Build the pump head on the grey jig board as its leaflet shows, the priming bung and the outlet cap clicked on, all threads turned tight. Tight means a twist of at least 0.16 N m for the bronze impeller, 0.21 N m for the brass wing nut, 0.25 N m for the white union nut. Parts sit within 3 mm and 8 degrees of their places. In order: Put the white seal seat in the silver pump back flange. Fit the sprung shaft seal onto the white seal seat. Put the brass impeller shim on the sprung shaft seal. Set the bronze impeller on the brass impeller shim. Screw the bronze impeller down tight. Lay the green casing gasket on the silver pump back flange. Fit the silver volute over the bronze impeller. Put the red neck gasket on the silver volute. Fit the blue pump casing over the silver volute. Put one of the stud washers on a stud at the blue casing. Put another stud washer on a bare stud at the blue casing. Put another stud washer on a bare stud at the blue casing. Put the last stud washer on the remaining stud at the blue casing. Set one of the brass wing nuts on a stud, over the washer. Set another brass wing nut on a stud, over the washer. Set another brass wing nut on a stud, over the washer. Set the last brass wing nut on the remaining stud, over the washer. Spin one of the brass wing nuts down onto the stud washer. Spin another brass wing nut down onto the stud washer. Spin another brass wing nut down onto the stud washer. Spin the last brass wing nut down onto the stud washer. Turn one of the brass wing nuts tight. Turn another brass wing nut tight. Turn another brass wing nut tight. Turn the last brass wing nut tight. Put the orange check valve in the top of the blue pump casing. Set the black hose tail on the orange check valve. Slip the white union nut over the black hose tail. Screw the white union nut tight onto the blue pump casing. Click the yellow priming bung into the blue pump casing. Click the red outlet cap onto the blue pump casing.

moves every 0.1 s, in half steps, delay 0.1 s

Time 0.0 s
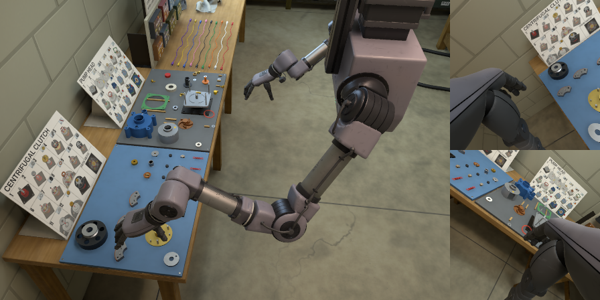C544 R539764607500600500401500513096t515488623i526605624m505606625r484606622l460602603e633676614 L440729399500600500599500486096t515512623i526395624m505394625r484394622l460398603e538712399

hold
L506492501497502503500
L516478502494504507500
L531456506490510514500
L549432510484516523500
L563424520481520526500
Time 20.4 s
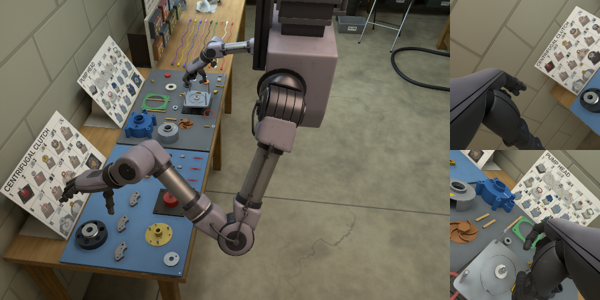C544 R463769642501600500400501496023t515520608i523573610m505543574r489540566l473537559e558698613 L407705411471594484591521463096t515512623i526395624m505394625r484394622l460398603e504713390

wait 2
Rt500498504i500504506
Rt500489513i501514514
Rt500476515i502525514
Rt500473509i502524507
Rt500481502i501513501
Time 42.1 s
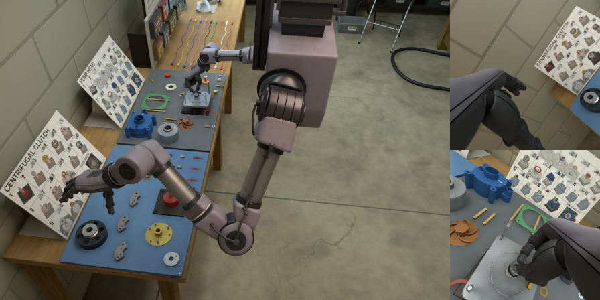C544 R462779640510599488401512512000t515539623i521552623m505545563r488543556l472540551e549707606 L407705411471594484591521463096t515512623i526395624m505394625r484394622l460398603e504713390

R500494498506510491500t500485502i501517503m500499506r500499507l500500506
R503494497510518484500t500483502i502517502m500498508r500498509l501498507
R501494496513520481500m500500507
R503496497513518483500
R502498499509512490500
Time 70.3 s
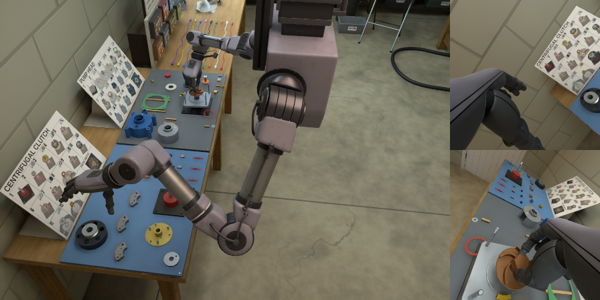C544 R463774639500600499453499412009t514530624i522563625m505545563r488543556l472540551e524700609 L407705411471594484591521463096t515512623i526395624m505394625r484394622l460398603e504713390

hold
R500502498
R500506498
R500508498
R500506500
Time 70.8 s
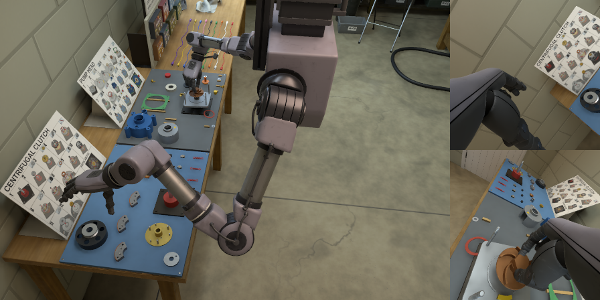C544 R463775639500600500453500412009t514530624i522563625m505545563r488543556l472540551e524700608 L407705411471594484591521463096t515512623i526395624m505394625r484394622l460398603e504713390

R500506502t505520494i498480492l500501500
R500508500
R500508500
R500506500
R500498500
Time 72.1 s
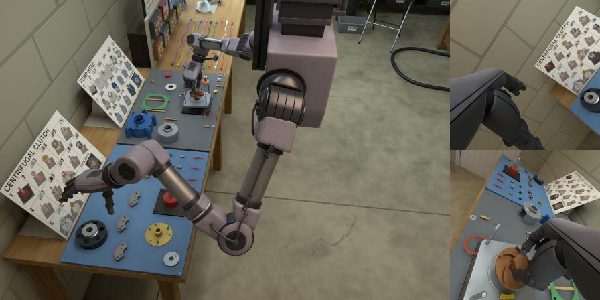C544 R463776639501600500443501418009t516529624i522563625m505545563r488543556l472541551e528701608 L407705411471594484591521463096t515512623i526395624m505394625r484394622l460398603e504713390

R502500500500594502500
R502500500500590502500
R504502501499586504500
R502502499499584504500
R502500499501582502500
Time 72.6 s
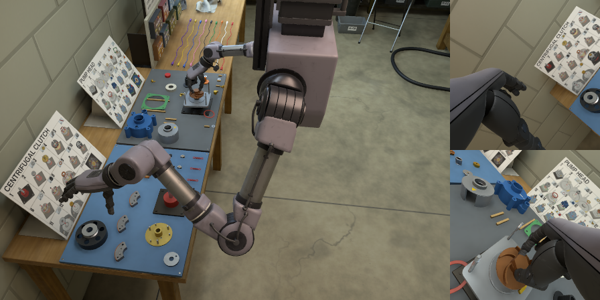C544 R464776640501600500401501487009t514530624i522563625m505545563r488543556l472541551e555702610 L407705411471594484591521463096t515512623i526395624m505394625r484394622l460398603e504713390

R500500498501584502500
R500500498501588502500
R500500498502594500500
R500500498502596500500
R500500498502594500500
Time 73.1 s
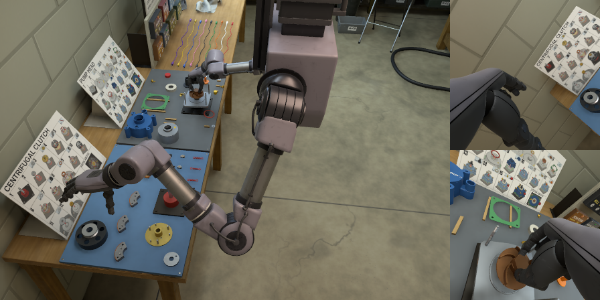C544 R464776639500600499422500562009t514530624i522563625m505545563r488543556l472541551e560713598 L407705411471594484591521463096t515512623i526395624m505394625r484394622l460398603e504713390

R500500498502592500500
R501500496502584500500
R499500498502566499500
R499500498500540498500
hold
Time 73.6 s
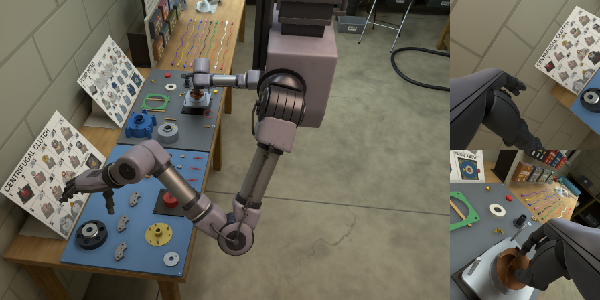C544 R464777639499600500489500599009t514530624i522563625m505545563r488543556l472541551e545723584 L407705411471594484591521463096t515512623i526395624m505394625r484394622l460398603e504713390

R500498500500504498500
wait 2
R500500500t503510498i499489497
Rt500501500i500499500
Rt500499500i500501500
hold
Rt501500500i500500499
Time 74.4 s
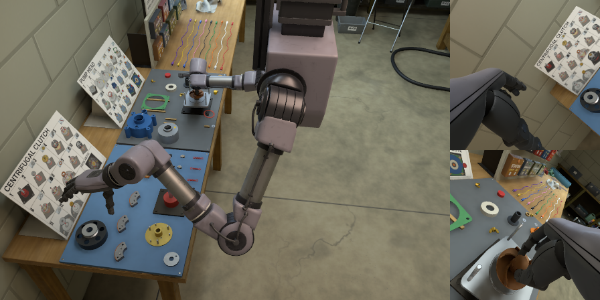C544 R464776639500600500496500600012t514528625i522565626m505545563r488543556l472541551e542723583 L407705411471594484591521463096t515512623i526395624m505394625r484394622l460398603e504713390

Rt501499500i500501500
Rt501495500i501505500m500500501
Rt501492499i501507500m500499505r500498505l500498504
Rt500495500i500504500m500500506r500499505l500499504
Rt500498500m500500506r500499505l500499504
Rm500500506r500499505l500499504
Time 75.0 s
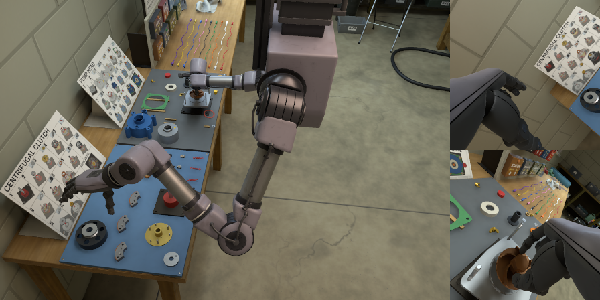C544 R465776639500600500496500600021t515521624i523571626m505544568r488542560l473539555e542723583 L407705411471594484591521463096t515512623i526395624m505394625r484394622l460398603e504713390

Rr500499505l500499504
R500498500m500500503r500499504l500499503
R500492500
R500478500
R500462500
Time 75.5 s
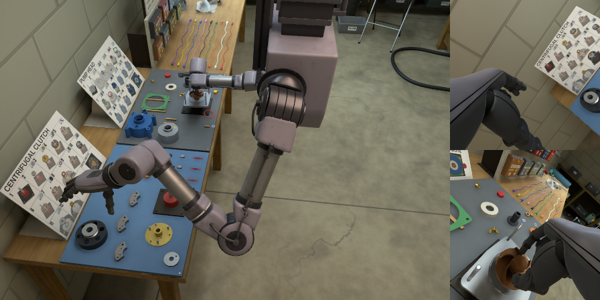C544 R464774639499600500496500600021t515521624i523571626m505544574r489540566l473538559e543723584 L407705411471594484591521463096t515512623i526395624m505394625r484394622l460398603e504713390

R500454500
R500460500
R500472500
hold
hold
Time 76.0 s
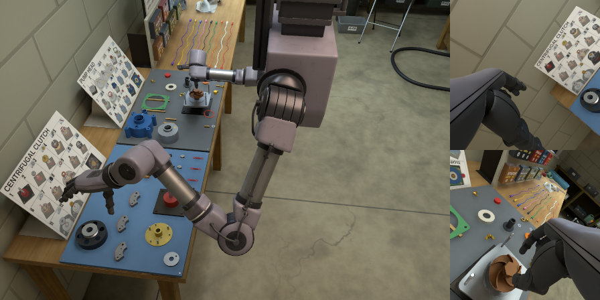C544 R465765639499600501496499600021t515521624i523571626m505544574r489540566l473538559e544721587 L407705411471594484591521463096t515512623i526395624m505394625r484394622l460398603e504713390

hold
Rt505502500i500504500m500499501
Rt529516498i502523499m500499515r500499507l500499502
Rt548537485i504545492m500529546r500508533l501498514
Rt545554468i506560476m500582543r497550553l496522539
Rt517561457i505545474m500601512r492594530l487566536
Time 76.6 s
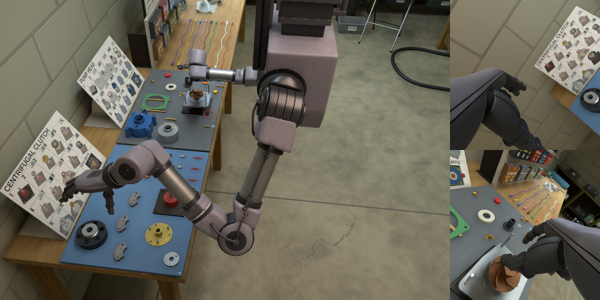C544 R464766639500600500496500600021t557546617i526607622m505557611r489542590l474536570e544721587 L407705411471594484591521463096t515512623i526395624m505394625r484394622l460398603e504713390

Rt491548465i503522483m500573484r492592494l484579511
Rt484526481i501507493
Rt491507496i500501499m500506495r498517486
Rt497497505i499494506m500475515r501495505l499503498
Rt493490512i498484514m500420512r505446522l504482510
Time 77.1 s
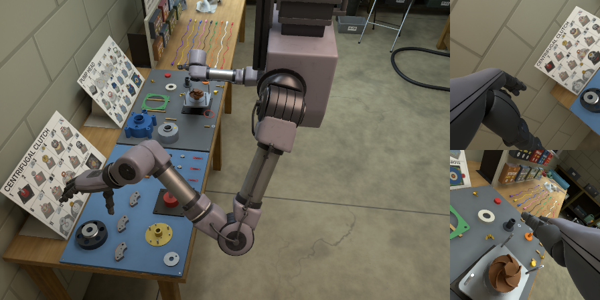C544 R464766639500600500496500600024t559600578i530639602m505641613r480641601l457617591e544721587 L407705411471594484591521463096t515512623i526395624m505394625r484394622l460398603e504713390

Rt485484515i498479516m500398472r509403498l513438507
Rt478481512i498478514m500427444r507411454l516423473
Rt482486507m500474452r503454442l510447452
Rt490494501i499492504
Rt497497501m500500493l500499487
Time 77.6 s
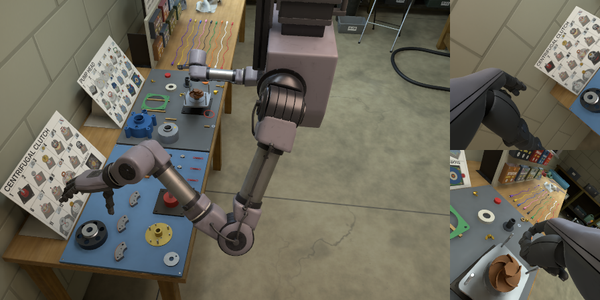C544 R464766639500600500496500600000t535580594i527613620m505539571r489536567l473536563e544721587 L407705411471594484591521463096t515512623i526395624m505394625r484394622l460398603e504713390

Rt499499501m500501495r500501494l500500495
R500498500498496500500t499499501i500499500m500501496r500501496
R501494502496490501500
R505492505492478500500
R509494506485462496500
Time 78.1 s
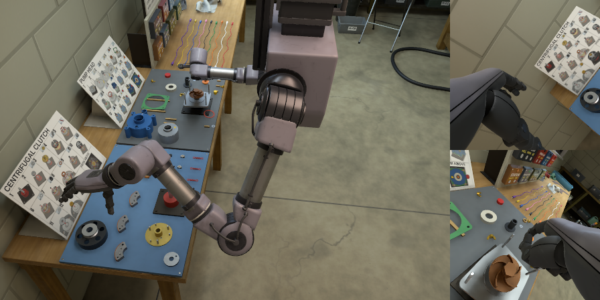C544 R465765639499600498490502600000t533579594i526610621m505540564r489537559l473536554e545720588 L407705411471594484591521463096t515512623i526395624m505394625r484394622l460398603e504713390

R508496508479448493500
R508500508477442492500
R509500506481452493500
R505498503490478498500
R500500500498494501500
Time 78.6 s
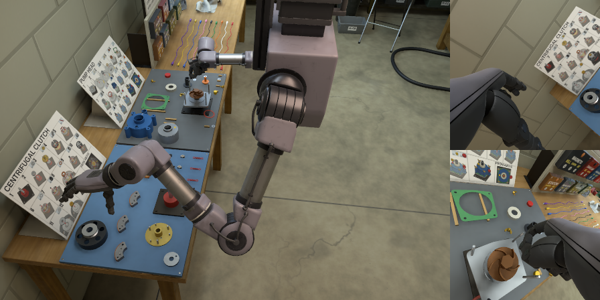C544 R467764640510598484451519585000t533579594i526610621m505540564r489537559l473536554e554710603 L407705411471594484591521463096t515512623i526395624m505394625r484394622l460398603e504713390

hold
hold
R503502503492474492500
R507506506483448485500
R508504510482438483500
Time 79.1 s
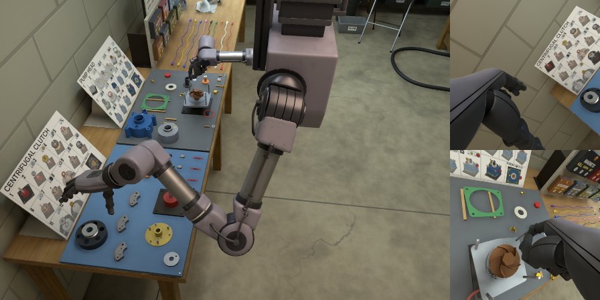C544 R468765640516597481440525576000t533579594i526610621m505540564r489537559l473536554e554707605 L407705411471594484591521463096t515512623i526395624m505394625r484394622l460398603e504713390

R507504506484438481500
R507508504486442482500
R505512503490448483500
R504522501493464486500
R502530499496480491500
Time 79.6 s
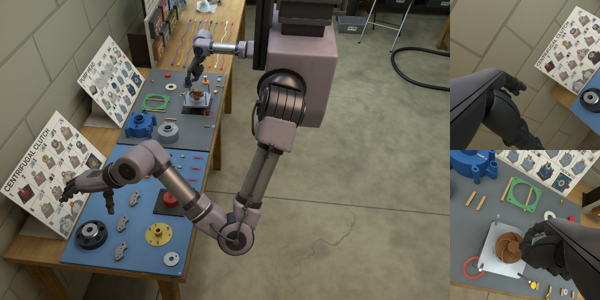C544 R471768642542589484416545531000t533579594i526610621m505540564r489537559l473536554e544705608 L407705411471594484591521463096t515512623i526395624m505394625r484394622l460398603e504713390

R502526500499490496500
R503516503
R515508512
R530504518
R538500514
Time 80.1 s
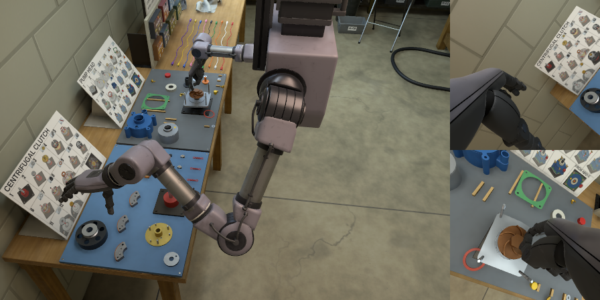C544 R474772644545588486416547526000t533579594i527611621m505540564r489537559l473536554e544706607 L407705411471594484591521463096t515512623i526395624m505394625r484394622l460398603e504713390

R544500505
R541500492
R538500481
R528500470i500497502
R518500461
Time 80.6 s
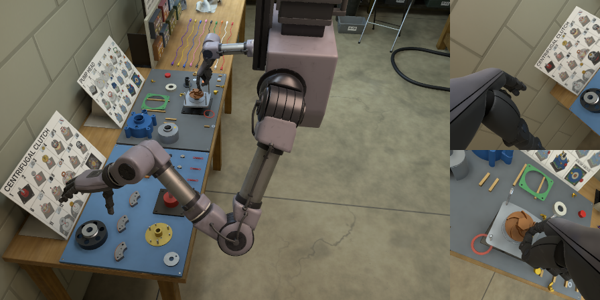C544 R483772642544589486415546526000t533579594i527614620m505540564r489537559l473536554e555700612 L407705411471594484591521463096t515512623i526395624m505394625r484394622l460398603e504713390

R505502456i499494502
R494502459i500496502
R480502464i499495502
R469504467i499493503
R462504478i499494502
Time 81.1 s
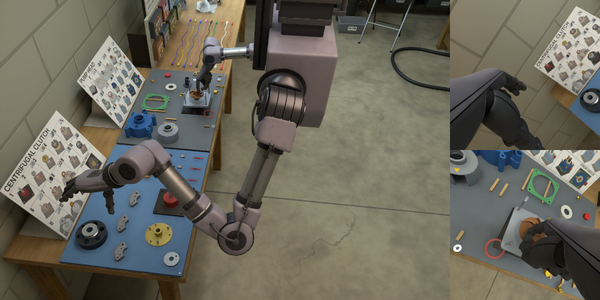C544 R482772632544589486416546528000t533579594i527613621m505540564r489537559l473536554e558703609 L407705411471594484591521463096t515512623i526395624m505394625r484394622l460398603e504713390

R457504489i499495502
R457504499i500496501
R461504508i500498500
R470502521i500504498
R479502532i501509497
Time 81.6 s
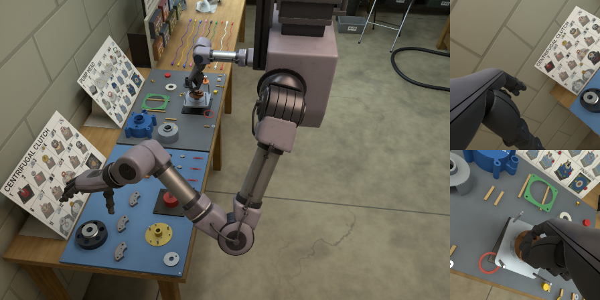C544 R472772634545588486416547528000t533579594i525598625m505540564r489537559l473536554e546710603 L407705411471594484591521463096t515512623i526395624m505394625r484394622l460398603e504713390

R491500541i501512497
R507500545i501509498
R519500538i501510498
R531500533i501513496
R540500523i501513495
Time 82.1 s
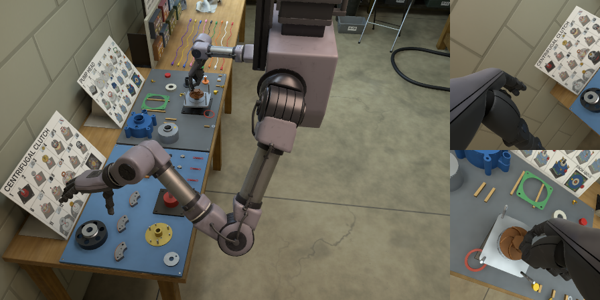C544 R474773643545588485415547526000t533579594i526605623m505540564r489537559l473536554e544706607 L407705411471594484591521463096t515512623i526395624m505394625r484394622l460398603e504713390

R543500511i501511495
R541498500
R540498490
R533500475i500498501
R520502464i499494503
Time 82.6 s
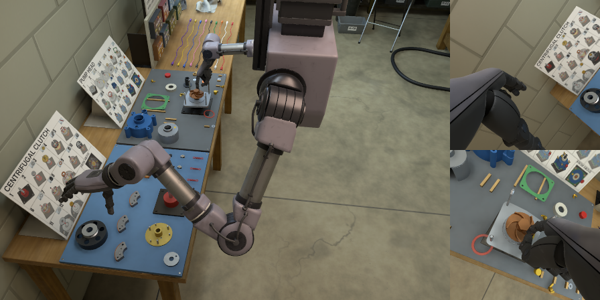C544 R483772642544589486415546526000t533579594i528620616m505540564r489537559l473536554e555701611 L407705411471594484591521463096t515512623i526395624m505394625r484394622l460398603e504713390

R505502456i499492504
R491502454i499493503
R477504459i499494503
R467504467i500496502
R462504480i500496502
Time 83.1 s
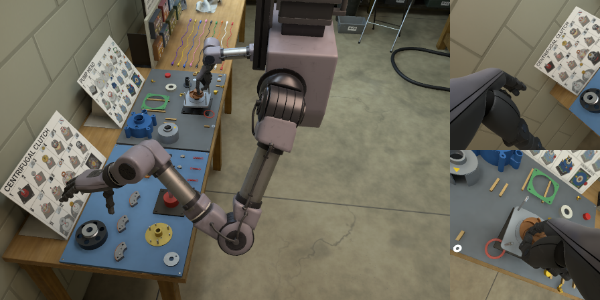C544 R480772632544589486416546528000t533579594i527613620m505540564r489537559l473536554e557705607 L407705411471594484591521463096t515512623i526395624m505394625r484394622l460398603e504713390

R459502491i500496502
R459504500i500497501
R461504508
R468504521i501505498
R477502531
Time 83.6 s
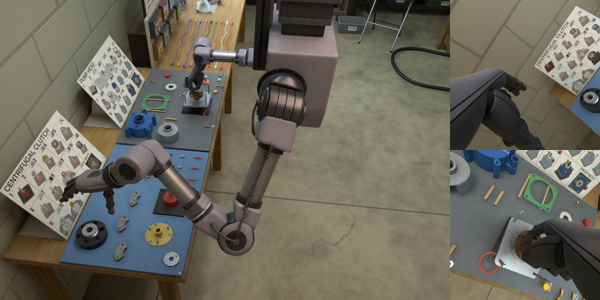C544 R472772634545588486416547528000t533579594i525599625m505540564r489537559l473536554e547710603 L407705411471594484591521463096t515512623i526395624m505394625r484394622l460398603e504713390

R491500541i501511497
R506500543i501510497
R519500538i501512496
R531500533i502514495
R539500525i502514495
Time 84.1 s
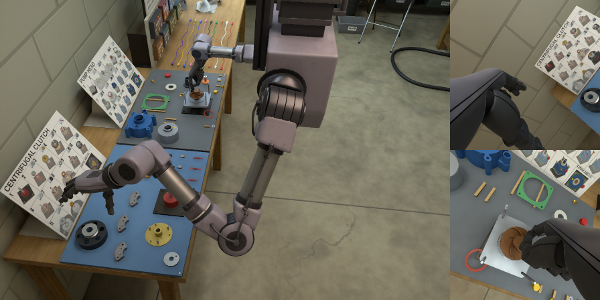C544 R473773643545588485416547526000t533579594i526605623m505540564r489537559l473536554e542707606 L407705411471594484591521463096t515512623i526395624m505394625r484394622l460398603e504713390

R542498513
R541498500i501508496
R540500490i501505497
R531500475i500502499
R520500464i499495503
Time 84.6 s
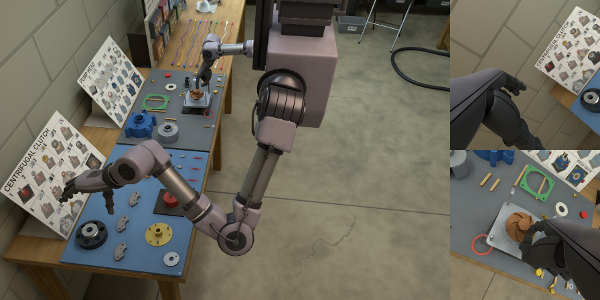C544 R483773641544589486415546526000t533579594i528622615m505540564r489537559l473536554e555701611 L407705411471594484591521463096t515512623i526395624m505394625r484394622l460398603e504713390

R505502456i499492504
R488502449i499490504
R476502459i500495502
R467502469
R462504480i500497501
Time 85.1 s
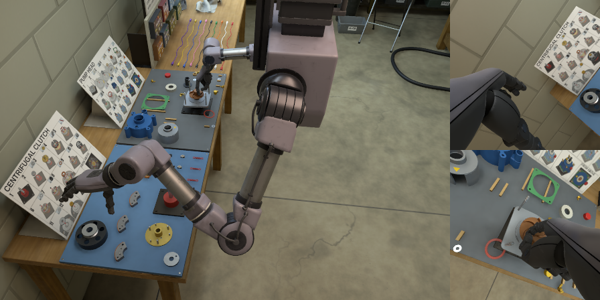C544 R482772632544589486416546528000t533579594i527614620m505540564r489537559l473536554e558703609 L407705411471594484591521463096t515512623i526395624m505394625r484394622l460398603e504713390

R457504491i500496502
R459504500i500496502
R461504508
R468504521i500503499
R477502531i501509497
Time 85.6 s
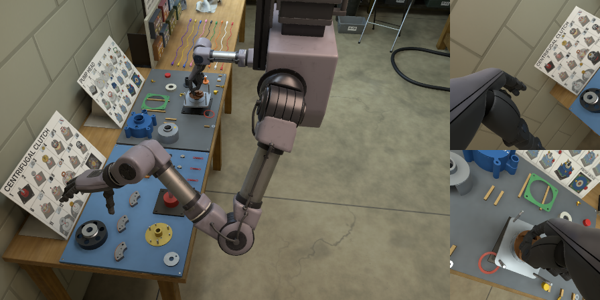C544 R471773635545588486416547528000t533579594i525598625m505540564r489537559l473536554e544710603 L407705411471594484591521463096t515512623i526395624m505394625r484394622l460398603e504713390

R494500540
R507500543i501511496
R519500538i501512496
R531500533
R539500525
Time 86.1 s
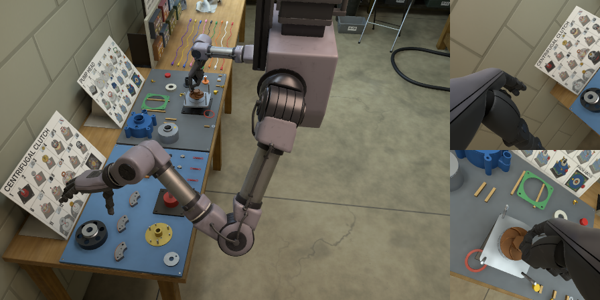C544 R473773642545588485416547526000t533579594i526603623m505540564r489537559l473536554e542707606 L407705411471594484591521463096t515512623i526395624m505394625r484394622l460398603e504713390

R542500513i501511496
R543500501i501510496
R544500489
R533502475i500503498
R522504464
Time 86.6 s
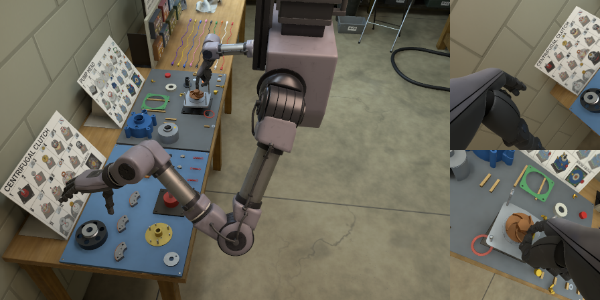C544 R483773642544589486415546526000t533579594i528621616m505540564r489537559l473536554e555701611 L407705411471594484591521463096t515512623i526395624m505394625r484394622l460398603e504713390

R505504456i500497502
R493504449i500495503
R491502465i500497502
R495502488i500497502
Ri499494503
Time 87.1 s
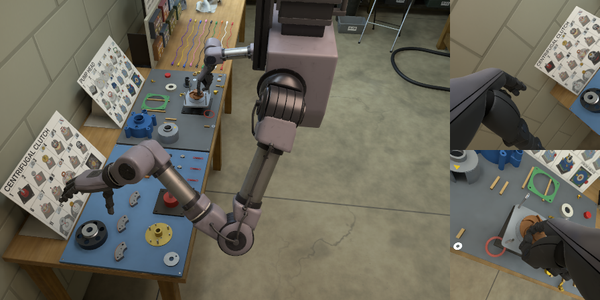C544 R484773633544589486416546528000t533579594i527618618m505540564r489537559l473536554e560702610 L407705411471594484591521463096t515512623i526395624m505394625r484394622l460398603e504713390

Ri499492503
Ri499491503
R503500497i499491503
R505494497i499492503
R506484500i499492503
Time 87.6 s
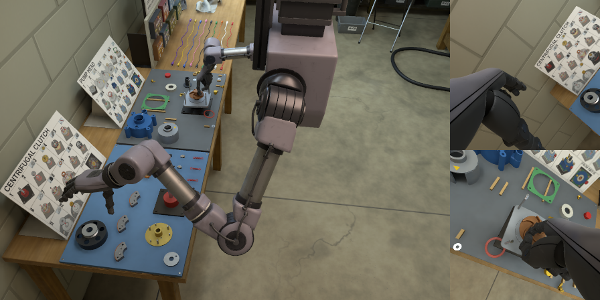C544 R483772633544589486416546527000t533579594i527612620m505540564r489537559l473536554e559702609 L407705411471594484591521463096t515512623i526395624m505394625r484394622l460398603e504713390

R504474499
R500458498i500498501
R500448500i500503499
R498452500i500504499
R498468500i500503499
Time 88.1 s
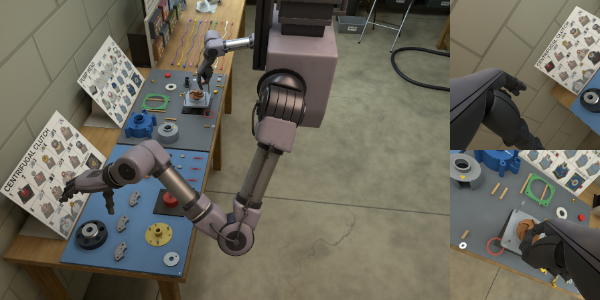C544 R484761633545588486416547527000t533579594i526608622m505540564r489537559l473536554e562690618 L407705411471594484591521463096t515512623i526395624m505394625r484394622l460398603e504713390

R500482498
R500494500
hold
hold
hold
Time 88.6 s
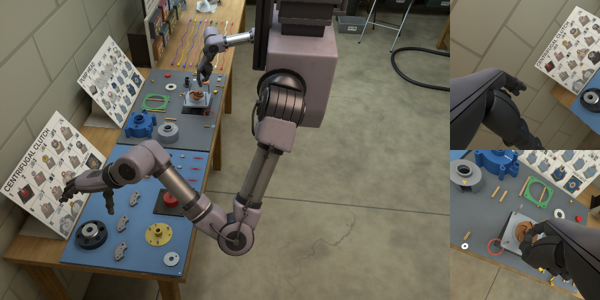C544 R484759633545588486416547527000t533579594i526610622m505540564r489537559l473536554e562687620 L407705411471594484591521463096t515512623i526395624m505394625r484394622l460398603e504713390

Rt500493508
Rt497473523i500498502m500501503r500500501l500500501
Rt490439531i499496503m500502507r500501504l500501502
Rt487429521i499495502r500502506l500501504
Rt486440506m500501505r500502506l500501504
Rt491465496m500502504l500501503
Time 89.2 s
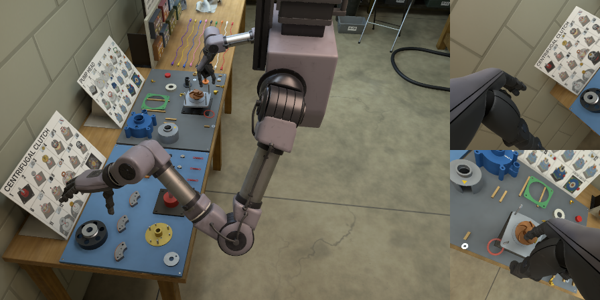C544 R484759633545588486416547527035t524524627i526606624m505542570r489538562l473537556e562687620 L407705411471594484591521463096t515512623i526395624m505394625r484394622l460398603e504713390

Rt495483496l500501502
hold
hold
Ri500500501
R500500500500498500500t500502501i499493502
R496502501501490504500t500505502i499489502
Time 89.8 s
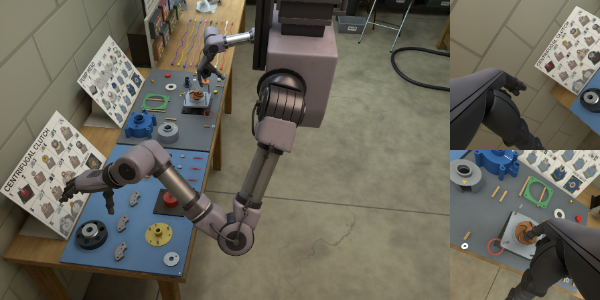C544 R484759633545588486416547527072t515487623i526605624m505544574r489540566l473538560e562687620 L407705411471594484591521463096t515512623i526395624m505394625r484394622l460398603e504713390

R487506501502476509500t500508502i499488501
R478512505502456515500t500510501i499489500
R470516505501438521500t500510500i499490500
R467518508497428526500t500510500i499490500
R465518509495422528500t500509500i499490500
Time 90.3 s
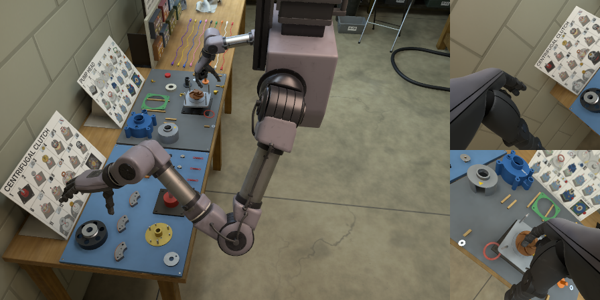C544 R479762634537593500407537499051t515500625i524587626m505544574r489540566l473538560e561690618 L407705411471594484591521463096t515512623i526395624m505394625r484394622l460398603e504713390

R466518512494422525500t500510500i499490500
R464520513490422524500t500509500i500495500
R465520516484424523500t500509500i500495500
R465522516482426520500t500508500
R468526512486438515500t500501500i500493499
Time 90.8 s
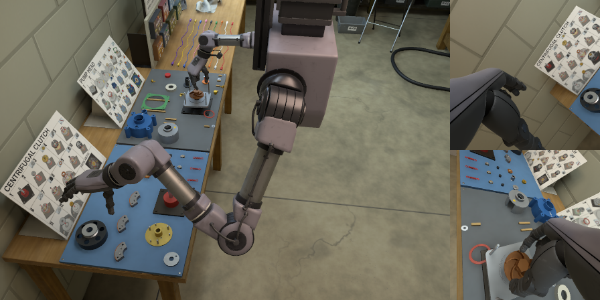C544 R468768638507599507431510428028t515515625i523574626m505544574r489540566l473538560e541699613 L407705411471594484591521463096t515512623i526395624m505394625r484394622l460398603e504713390

R476530506489454510500t501512498i499484496m500500498r500501498l500500498
R489532503493474504500t499501500i500501500m500500501r500501500l500499500
R496532501498490501500t499501500m500500501r500500501l500500501
R502524500m500500501l500500501
R502516500502498499500
